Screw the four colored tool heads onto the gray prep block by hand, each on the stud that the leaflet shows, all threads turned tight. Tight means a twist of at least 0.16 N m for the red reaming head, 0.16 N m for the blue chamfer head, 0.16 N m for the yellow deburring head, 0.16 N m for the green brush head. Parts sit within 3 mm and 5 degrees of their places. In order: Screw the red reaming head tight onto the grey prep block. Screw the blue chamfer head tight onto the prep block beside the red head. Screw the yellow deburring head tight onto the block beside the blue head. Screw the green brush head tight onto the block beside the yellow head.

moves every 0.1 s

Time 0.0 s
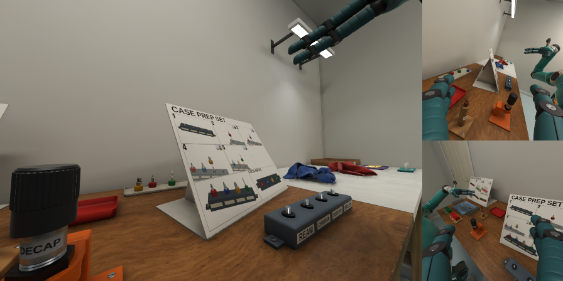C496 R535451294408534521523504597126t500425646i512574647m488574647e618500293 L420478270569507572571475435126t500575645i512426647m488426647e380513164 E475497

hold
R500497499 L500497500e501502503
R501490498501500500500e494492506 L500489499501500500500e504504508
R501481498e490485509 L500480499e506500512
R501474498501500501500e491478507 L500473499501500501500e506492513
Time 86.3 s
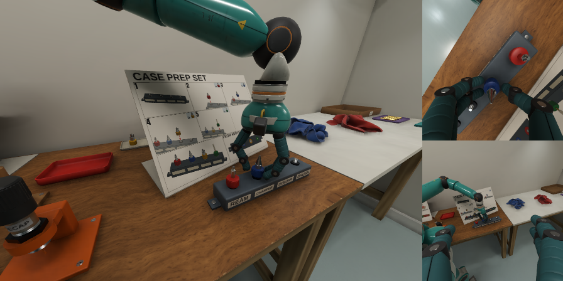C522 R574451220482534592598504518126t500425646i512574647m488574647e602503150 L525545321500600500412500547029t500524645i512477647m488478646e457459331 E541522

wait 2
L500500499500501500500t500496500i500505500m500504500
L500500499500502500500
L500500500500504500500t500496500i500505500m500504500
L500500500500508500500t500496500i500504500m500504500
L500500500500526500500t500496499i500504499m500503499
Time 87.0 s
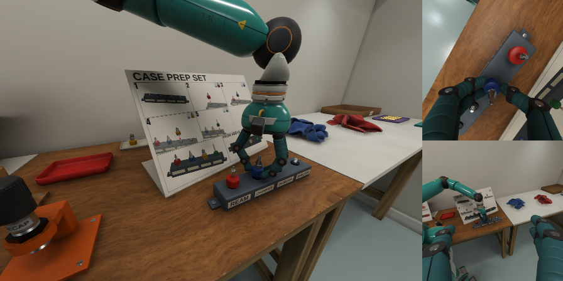C522 R574451220482534592598504518126t500425646i512574647m488574647e602502150 L525545321500600500415500553021t500520645i512482647m488481646e457459331 E541522

L500500500500545500500t500485494i500511496m500511496
L500500501500553500500t500477489i500518493m500517493
L500499500500555500500i500515494
L501499500500555500500t500479491i500515494e500500500
L501499500500555500500t500483492i500512495m500514495
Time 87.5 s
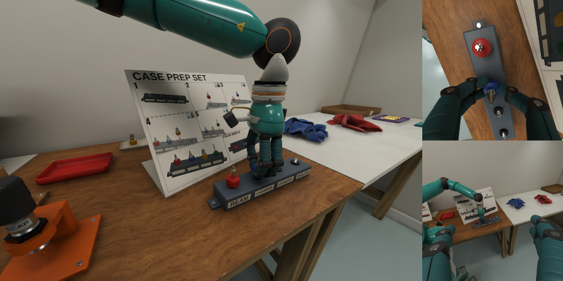C522 R574451220482534592598504518126t500425646i512574647m488574647e602502150 L525546321500600500492500600016t500517644i512485646m488483646e456460331 E541522

L501498499500556500500
L500499499500556500500t500488495i500508497m500510497
L500499499500555500500t500486495i500509497m500511497
L500499499500556500500t500484494i500510496m500512496e500499500
L500499499500556500500t500482492i500511495m500513495
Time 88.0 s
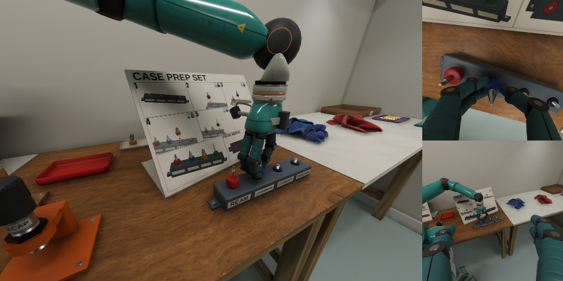C522 R574451220482534592598504518126t500425646i512574647m488574647e602502150 L526546321500600500581500558016t500518645i512486646m488484646e456462331 E541522

L500499499500555500500i500511496
L500499499500555500500t500484493i500510496m500512495
L499499499501555500500i500509497m500511496
L499499499501556500500e499499500
L499499499500556500500t500484494
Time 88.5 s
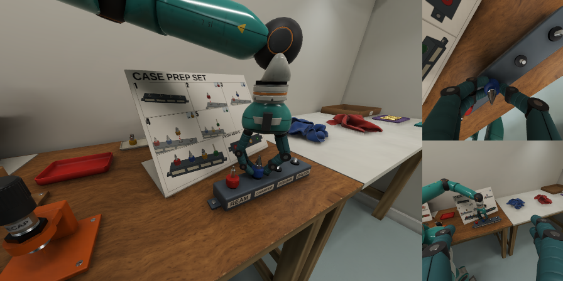C522 R574451220482534592598504518126t500425646i512574647m488574647e602502150 L526546321500600500592500460016t500518645i512485646m488484646e456463332 E541522

L499499499500555500500
L498499499500555500500
L498499499500555500500
L498499500500555501500t500486494m500510496e500498500
L498499500500555501500i500509496
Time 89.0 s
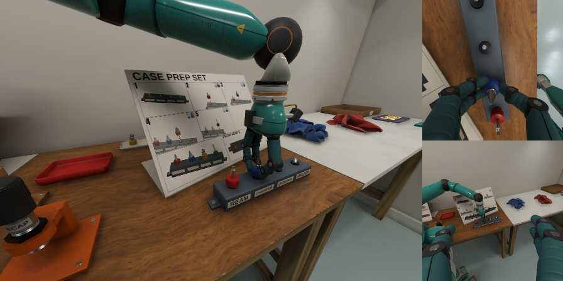C522 R574451220482534592598504518126t500425646i512574647m488574647e602502150 L526546321500600500514500401016t500518645i512485646m488484646e455464332 E541522

L498499500501556500500t500487495i500508497
L498498501500556500500
L498498501500555500500
L499499501500555500500
L499499501501555500500e500498500
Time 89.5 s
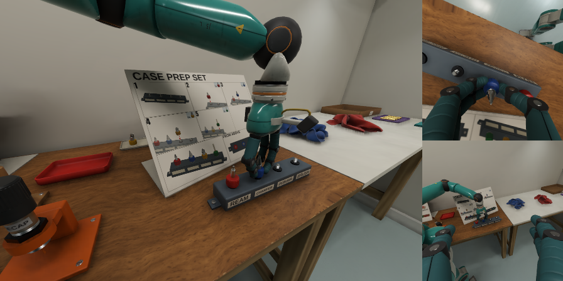C522 R574451220482534592598504518126t500425646i512574647m488574647e602502150 L525546320500600500422500438016t500518645i512485646m488483646e455465332 E541522

L499498501501555500500
L499498501500552500500t500491497i500505498m500507498
L500498501500532500500
L500498501500512500500
Lt500491496i500507498m500508497
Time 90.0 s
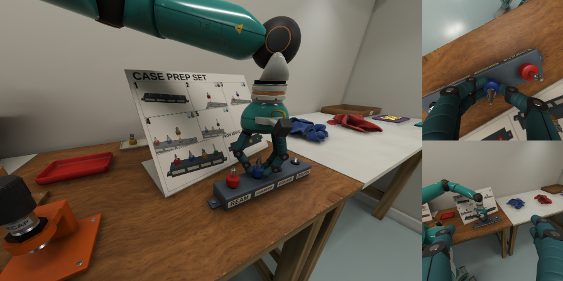C522 R574451220482534592598504518126t500425646i512574647m488574647e602502150 L525545321500600500400500503017t500518645i512484646m488482647e454465332 E541522

Lt500490496m500509497
Lt500492497i500506498m500507498
L500499501500497500500t500497499i500502499m500503499
L500499501500492500500t500501500i500499500m500499500
L500499501500474500500t500502500i500498500m500498500
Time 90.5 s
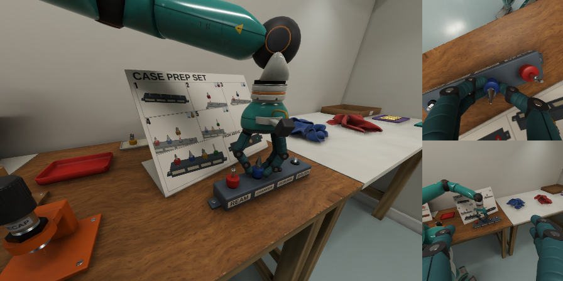C522 R574451220482534592598504518126t500425646i512574647m488574647e602502150 L525545321500600500400500493020t500519645i512483647m488481647e454465332 E541522

L500499501500455500500t500503500i500496500m500497500e501496499
L500500500500446500500t500504500i500496500m500496500
L501500499500444500500
L500502499500444500500i500498500
L500501499500445500500i500498500
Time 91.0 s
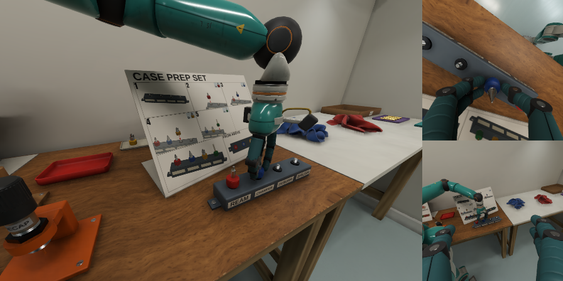C522 R574452220482534592598504518126t500425646i512574647m488574647e602503150 L525545321500600500452500412028t500523646i512478647m488477647e455464332 E541522

L500500499500445500500e501497500
L500500500500445500500
L500500500500445500500
L501499500500444500500
L501499500500444499500e501496499
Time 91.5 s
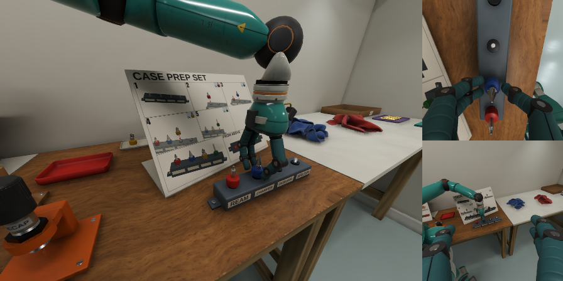C522 R574451220482534592598504518126t500425646i512574647m488574647e602502150 L526545321500600500551500414029t500523646i512477647m488477647e456464332 E541522

L500500501500445499500t500501500
L500500501500445500500
L500501500500444500500
L500500500500444500500
L500499501500445500500e501495499
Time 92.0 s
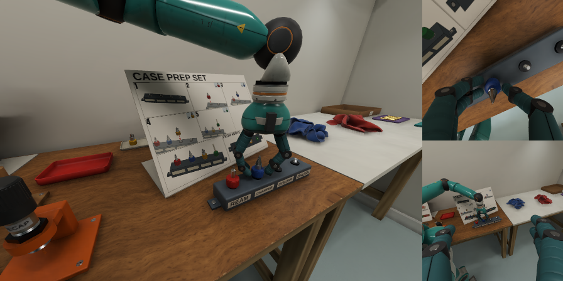C522 R574451220482534592598504518126t500425646i512574647m488574647e602503150 L525546321500600500600500499030t500524646i512477647m488477647e456463332 E541522

L500500501500444500500
L500500500500444500500
L500501500500444500500
L500500500500444500500
L500499500500444500500e500495500
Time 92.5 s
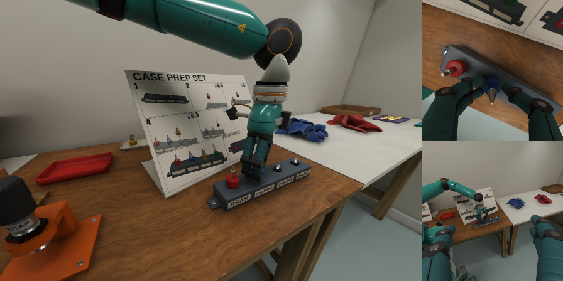C522 R574452220482534592598504518126t500425646i512574647m488574647e602503150 L526546321500600500552500586030t500524646i512477647m488477647e456462331 E541522

L499499500500445500500
L499500500500444500500
L500500500500445499500
L500500500500445500500e500496499
L499500500500444500500
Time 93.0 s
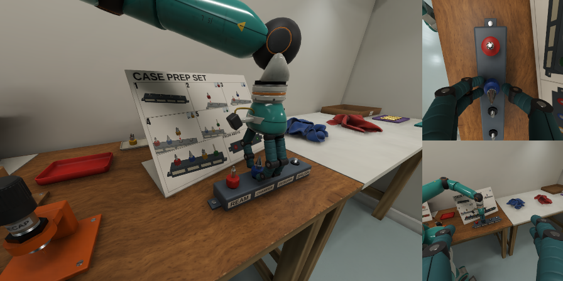C522 R574451220482534592598504518126t500425646i512574647m488574647e602502150 L525545321500600500453500588030t500524646i512477647m488477647e456460331 E541522

L500500500500444500500
L499501500500448500500
L500500500500468500500
L500499500500488500500
hold
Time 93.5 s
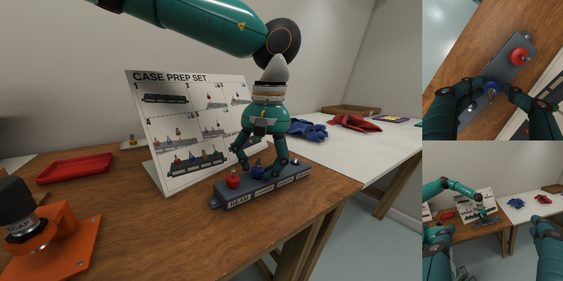C522 R574452220482534592598504518126t500425646i512574647m488574647e602503150 L525546321500600500411500546030t500524646i512477647m488477647e457460331 E541522

hold
L500500499500502500500t500496500i500505500m500505500
L500500499500503500500t500495500i500506500
L500500500500504500500t500495500m500506500
L500500500500508500500t500495500i500505500m500505500
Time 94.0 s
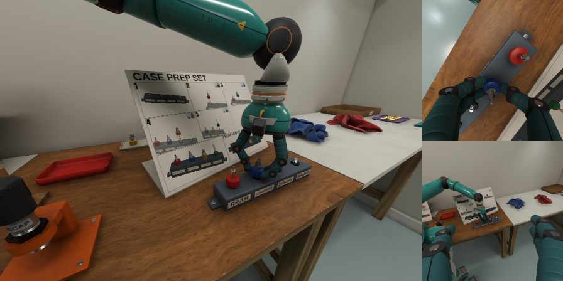C522 R574452220482534592598504518126t500425646i512574647m488574647e602503150 L525545321500600500414500550021t500520646i512482647m488481647e457460331 E541522

L500500500500526500500t500496499i500503499m500504499e500498500
L500500500500545500500t500490496i500508497m500508497
L500500501500554500500t500486494i500510496m500511496
L500500501500556500500t500488495i500508497m500509496
L500499500500555500500t500488495i500508497m500511496
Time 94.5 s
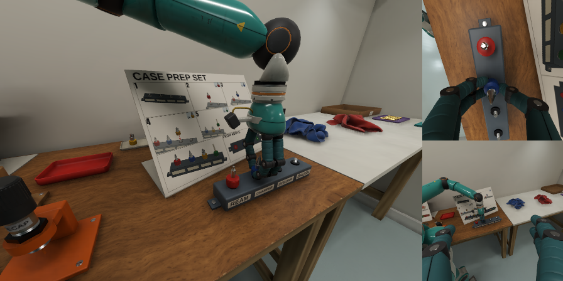C522 R574451220482534592598504518126t500425646i512574647m488574647e602502150 L525546321500600500482500598017t500518645i512485646m488483647e456460331 E541522

L500499500500555500500t500489496m500510497e500500500
L500499500500556500500t500488496
L500499499500556500500t500486495i500509497m500512496
L500499499500555500500t500485494i500510497
L500499499500556500500m500512496
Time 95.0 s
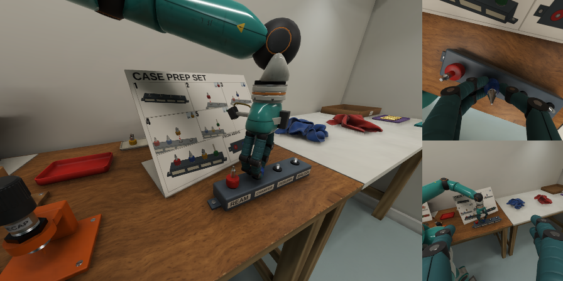C522 R574451220482534592598504518126t500425646i512574647m488574647e602502150 L526545321500600500575500567017t500518645i512485646m488484647e456462331 E541522

L500499499501556500500i500509497e501500500
L500499499501556500500t500486494i500508497m500511496
L500499499500555500500t500486495i500507497m500510496
L499499499500555501500t500487495
L499499499500556500500
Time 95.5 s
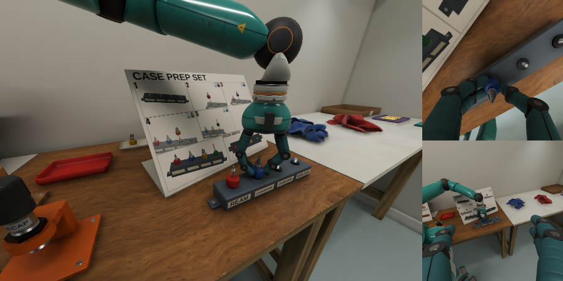C522 R574451220482534592598504518126t500425646i512574647m488574647e602502150 L526545321500600500595500470017t500519645i512485646m488484647e456463332 E541522

L499499499500556500500m500509497e500499500
L499499499500555500500
L499499499500556500500i500507498
L499499500500556500500
L498499500501555500500
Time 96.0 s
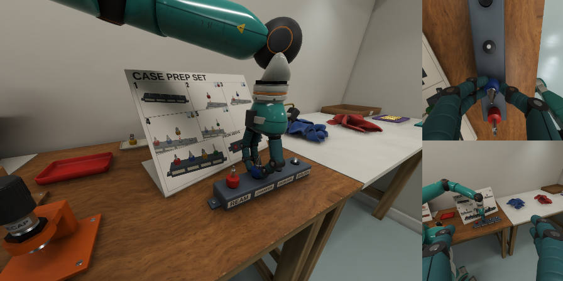C522 R574451220482534592598504518126t500425646i512574647m488574647e602502150 L526545321500600500523500403017t500518645i512485647m488484647e455464332 E541522

L498499500501555500500e500498499
L498499500500556501500
L499499500500556501500
L499499501500555500500t500489496
L499499501500556500500t500491497i500506498m500508497
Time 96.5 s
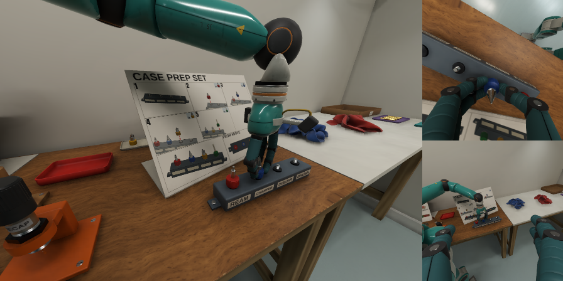C522 R574452220482534592598504518126t500425646i512574647m488574647e602503150 L525546321500600500429500430017t500518645i512484647m488483647e455465332 E541522

L499499501500555500500t500493497i500504498m500506497
L499499501500556500500t500492497i500505498m500507497e499498500
L499499501500552500500t500493497m500506498
L500499501500533500500t500491497i500507498m500508498
L500499500500512500500m500509497
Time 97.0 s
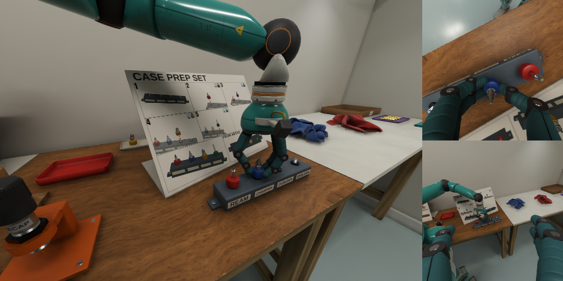C522 R574452220482534592598504518126t500425646i512574647m488574647e602503150 L525546321500600500400500503018t500518645i512484647m488483647e455465332 E541522

Lt500490496i500508497
Lt500491497i500507498
Lt500493498i500505499m500506498
L500499501500497500500t500498499i500502499m500502499
L500499501500492500500t500501500i500499500m500499500
L500499500500474500500t500502500i500498500m500498500
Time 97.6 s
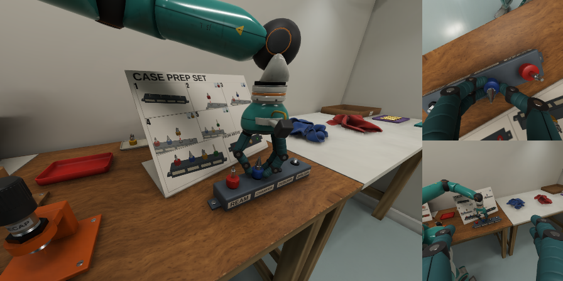C522 R574452220482534592598504518126t500425646i512574647m488574647e602503150 L525546321500600500400500499019t500519646i512483647m488482647e455465332 E541522

L500499500500455500500t500503500i500497500m500497500
L500500500500446500500t500504500i500496500m500496500
L500501500500445500500i500494500e501496500
L500501499500444500500i500496500
L500500499500444500500
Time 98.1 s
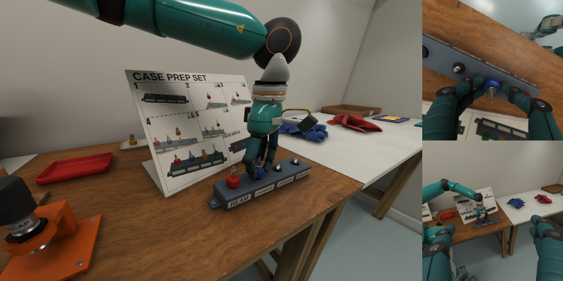C522 R574452220482534592598504518126t500425646i512574647m488574647e602503150 L525546321500600500442500418029t500524646i512477647m488477647e455464332 E541522

L500500500500445500500
L500500501500444500500
L501500500500444500500e502497499
L501500500500444500500
L501500500500444500500
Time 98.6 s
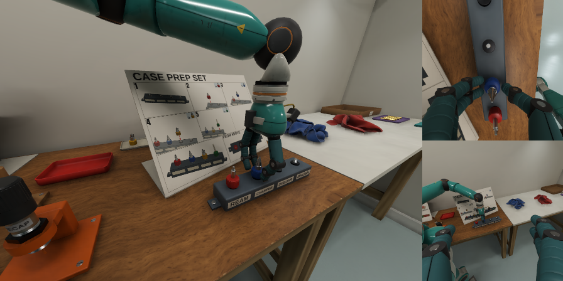C522 R574451220482534592598504518126t500425646i512574647m488574647e602503150 L526545321500600500541500409030t500524646i512477647m488477647e456463332 E541522

L500501500500444500500
L500500500500444500500
L500499500500444500500e501495500
L500499500500444500500
L500500501500445500500
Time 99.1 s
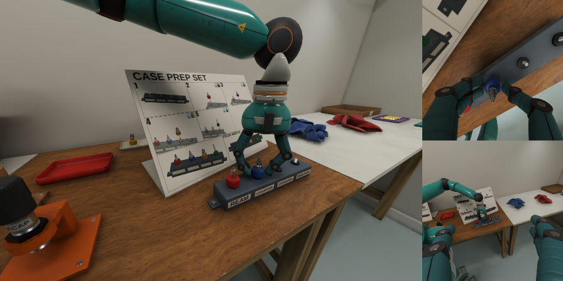C522 R574451220482534592598504518126t500425646i512574647m488574647e602502150 L526545321500600500599500489030t500524646i512477647m488477647e456462332 E541522

L500500501500444500500
L500500501500444500500
L500500500500444500500e501496499
L500500500500445500500
L500499500500445500500
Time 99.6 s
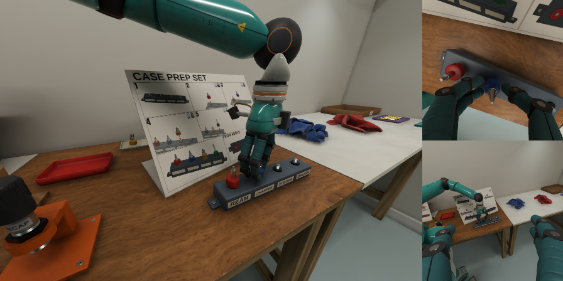C522 R574451220482534592598504518126t500425646i512574647m488574647e602502150 L526545321500600500561500580030t500524646i512477647m488477647e456461331 E541522

L499500500500444500500
L499500500500444500500e500496500
L499500500500444500500
L500500500500444500500
L500500500500444500500
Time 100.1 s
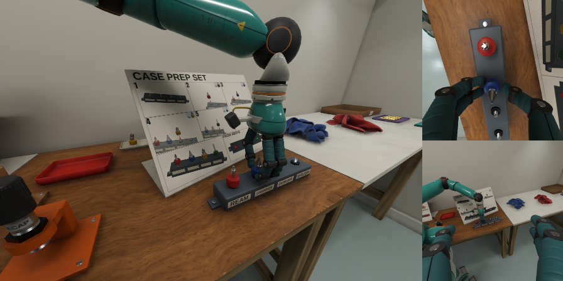C522 R574451220482534592598504518126t500425646i512574647m488574647e602502150 L525545321500600500462500592030t500524646i512477647m488477647e456460331 E541522

L500500500500445500500e501496499
L499500500500448500500
L500500500500467500500
L500500499500488500500
L500500500500498500500
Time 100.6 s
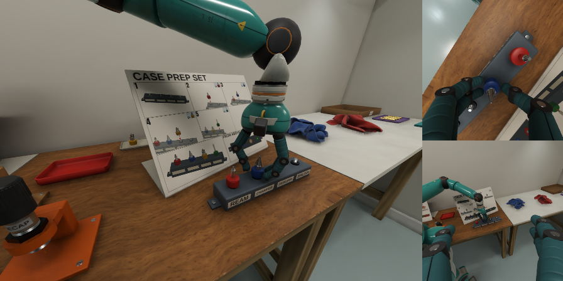C522 R574451220482534592598504518126t500425646i512574647m488574647e602502150 L525546321500600500411500546030t500524646i512477647m488477647e457459331 E541522

hold
L500500500t500496500i500506500m500505500
L500500499500501500500t500495500m500506500
L500500499500503500500t500495500i500506500m500506500
L500500500500504500500i500502499m500502499
